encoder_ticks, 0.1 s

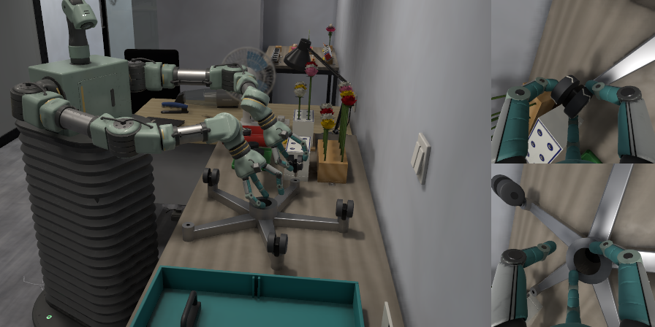R joints 82 -2 -78 51 -142 77 10, 718 71 89, 50 21 -84, -78 -32 -54, 58, tips 0 -38 147, 31 19 146, -32 19 146. L joints 90 37 -93 85 -151 91 -71, 687 283 117, 53 23 -82, -3 -96 -29, 48, tips 0 30 145, 29 -17 145, -28 -16 145. Torso joints 302. Base. Camera 1391 -1060 742, -51 77 -39, 83 56 1
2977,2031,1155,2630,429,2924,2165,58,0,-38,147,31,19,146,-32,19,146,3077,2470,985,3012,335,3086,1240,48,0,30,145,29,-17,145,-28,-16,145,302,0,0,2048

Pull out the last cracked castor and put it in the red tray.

2969,2029,1153,2624,430,2921,2165,78,0,-38,146,40,32,148,-41,31,148,3079,2468,986,3007,338,3088,1240,33,0,3,132,-6,3,125,7,4,123,302,0,0,2048
